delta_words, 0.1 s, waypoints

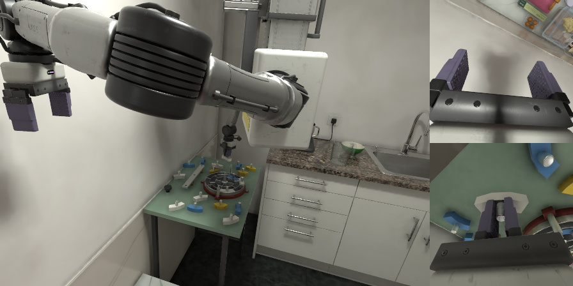R 122 660 1502, 0 100 1, 76 1 -65, 13. L -327 145 466, 0 100 0, -3 0 -100, 94. Base. Camera 1572, 2 36 93, 100 -6 0

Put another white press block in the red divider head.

R right 6 up 25 near 43 cw 2 close 13 L up 1 B500500500
